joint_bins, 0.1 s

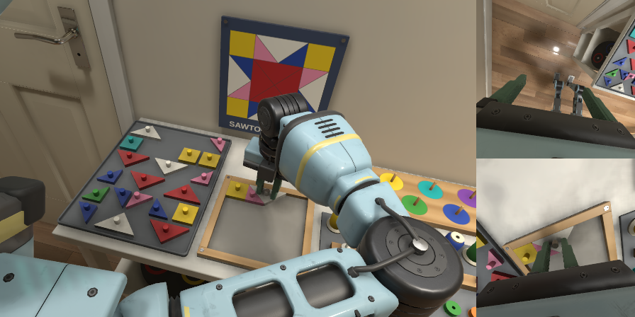R joints 120 70 -89 102 89 -88 48, 496 -413 32, 0 0 -100, -27 -96 0, 22. L joints 146 50 -82 115 115 -106 70, 421 222 241, 0 0 -100, 0 -100 0, 110. Torso joints 324. Camera 29 -382 579, 71 6 -70, 14 -99 6

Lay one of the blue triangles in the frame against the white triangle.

130 127 130 129 129 125 130 52 128 128 128 128 128 128 128 255 128
